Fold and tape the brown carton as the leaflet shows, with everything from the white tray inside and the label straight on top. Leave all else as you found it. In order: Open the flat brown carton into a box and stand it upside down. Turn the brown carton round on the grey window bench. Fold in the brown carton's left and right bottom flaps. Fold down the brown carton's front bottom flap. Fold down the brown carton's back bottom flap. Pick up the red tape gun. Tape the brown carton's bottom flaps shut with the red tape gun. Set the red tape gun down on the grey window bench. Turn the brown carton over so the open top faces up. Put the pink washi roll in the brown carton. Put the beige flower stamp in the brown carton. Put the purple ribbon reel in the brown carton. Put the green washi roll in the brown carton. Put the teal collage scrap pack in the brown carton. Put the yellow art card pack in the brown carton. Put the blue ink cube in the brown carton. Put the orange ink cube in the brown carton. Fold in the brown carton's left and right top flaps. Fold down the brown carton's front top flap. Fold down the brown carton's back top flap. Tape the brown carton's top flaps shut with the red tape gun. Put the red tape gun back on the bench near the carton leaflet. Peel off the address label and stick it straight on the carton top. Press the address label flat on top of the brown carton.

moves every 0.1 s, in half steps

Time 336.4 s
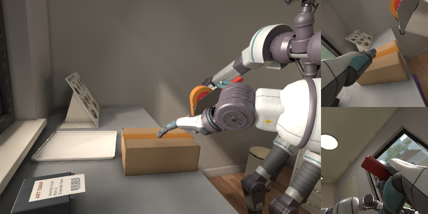C514 R575530448506499400438422497029t487501647i529550586m507550581e596543612 L523570386488598514560519422028t572372592i538323620m506326641e647512316

R425556504532518518500e493478510 L512474450499500498500m500485485
R420560508532518518500 L515484441
R417560513533518517500 L518490435m500496496
R415558517533516517500 L518490435499500498500
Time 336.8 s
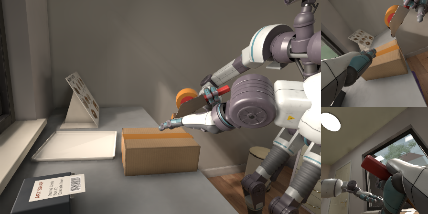C514 R558543450493520402446417487029t487501647i529550586m507550581e595540614 L526565374489598514560518422035t572372592i538323620m506311626e653509313

R417558521535514516500 L517490434
R425560524535510513500 L517488434499498498500
R434564526536508510500e490474510 L518492438e524482492
R444566528538502506500e487472510 L511496461
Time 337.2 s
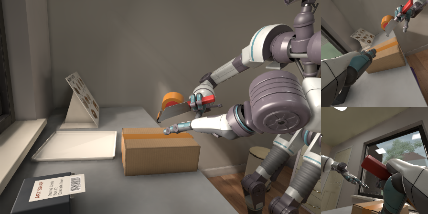C514 R541556454484541410452417471029t487501647i529550586m507550581e593535616 L530563361489599513561517422035t572372592i538323620m506310626e659506311

R452568529541498501500e487472510 L503498485
R454572535542496498500
R456568541540494497500
R459566549542494496500
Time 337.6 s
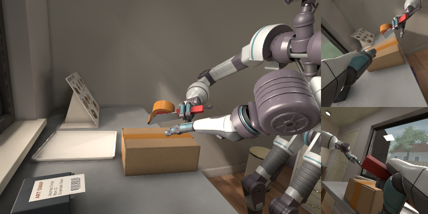C514 R532572461487563424452429449029t487501647i529550586m507551582e589529618 L530563359489599513561517422035t572372592i538323620m506310626e659505311

R459560554542496493500
R460548563540496492500
R458536573540498492500
R457520579540498492500
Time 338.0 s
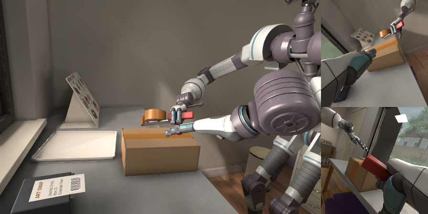C514 R524583474494582444449449430029t487501647i529550585m506551582e590525620 L531563359489599513561517422035t572372592i538323620m506310626e659505311

R459512582541498494500
R462502582538494496500
R469498582536488500500
R475496582532480503500
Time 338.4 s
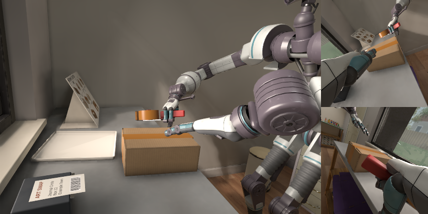C514 R517586492500594467451471418029t487501647i528549585m506551583e588515623 L530563359489599513561517422035t572372592i538323620m506310626e659505311

R480496579529476505500
R483496576524470505500
R488498573519466505500
R492498569514464505500
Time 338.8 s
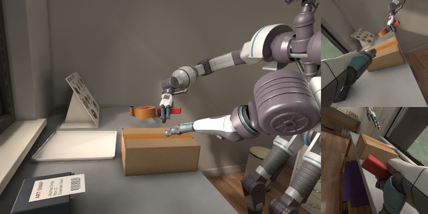C514 R513585507503598482467484407029t487501647i528549585m506552583e587509625 L531563359489599513561517422035t572372592i538323620m506310626e659505311

R496498564511464504500
R498498560506462505500
R500498556504462505500
R502498552498462504500t497501499m501498497
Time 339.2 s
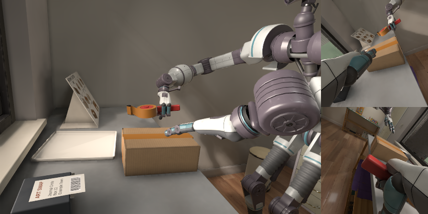C514 R513585522504599489497489401029t487501647i528549585m506552583e587508626 L531563359489599513561517422035t572372592i538323620m506310626e659505311

R505500549495462504500m503497495
R506512544494466505500m503497495
R507524535494472505500m503499494
R507542525494480502500
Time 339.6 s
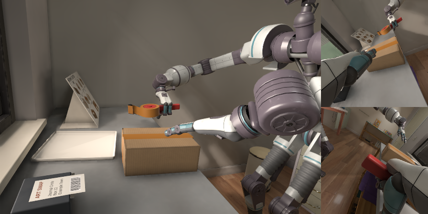C514 R514587532505599486521486403026t484502646i529548583m509548580e588509626 L531563359489599513561517422035t572372592i538323620m506310626e659505311

R502554516497488502500m500502496
R502564506498494501500
R503566500
R502560499
